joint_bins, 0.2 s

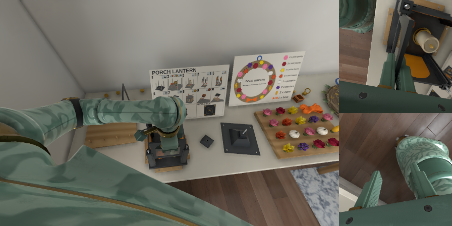R joints 53 78 -123 139 40 -69 22, 123 -313 160, 1 -1 -100, -99 12 -1, 48. L joints 39 33 -67 127 98 -133 68, 285 119 243, 0 0 -100, 86 51 0, 4. Torso joints 488. Base. Head 24 55. Camera 92 29 754, 52 23 -82, 40 -92 0

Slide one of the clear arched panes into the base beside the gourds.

128 128 128 128 128 128 128 112 109 125 132 113 95 147 100 1 128 128 128 128 128 128
